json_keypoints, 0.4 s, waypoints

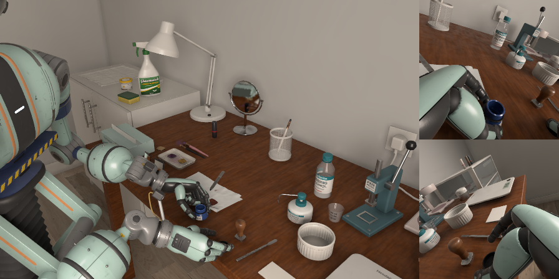R 516 51 780, 60 62 -51, 72 -69 1, 32, tips 15 14 125, 15 79 125, 6 44 74, -10 40 66. L 451 178 764, 53 -62 -58, -76 -65 1, 20, tips 16 -22 124, 16 -69 125, 6 -45 63, -10 -43 56. Camera 565 -620 1412, -9 88 -46, 100 9 -3
{"right": {"points": [444.1, -22.8, 841.4, 497.0, 69.4, 780.0, 534.7, 33.2, 780.3], "thumb": [15.0, 14.1, 124.7], "index": [15.4, 79.3, 125.4], "middle": [6.2, 43.6, 74.5], "ring": [-10.0, 40.2, 66.5]}, "left": {"points": [387.7, 252.6, 834.0, 435.8, 165.1, 764.5, 465.9, 190.8, 764.2], "thumb": [15.9, -22.1, 124.4], "index": [15.8, -68.8, 125.2], "middle": [6.2, -44.5, 62.9], "ring": [-9.9, -43.1, 56.1]}}

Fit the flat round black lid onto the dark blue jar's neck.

{"right": {"points": [445.3, -24.1, 820.3, 498.4, 68.0, 758.9, 535.7, 32.1, 759.2], "thumb": [13.6, 14.2, 123.8], "index": [14.8, 79.2, 124.6], "middle": [6.2, 42.9, 74.6], "ring": [-10.0, 40.2, 66.8]}, "left": {"points": [388.0, 252.4, 833.5, 441.5, 169.6, 764.0, 460.5, 185.8, 763.7], "thumb": [16.9, -34.0, 122.3], "index": [16.0, -58.4, 122.3], "middle": [6.2, -44.6, 63.6], "ring": [-9.9, -43.2, 56.1]}}
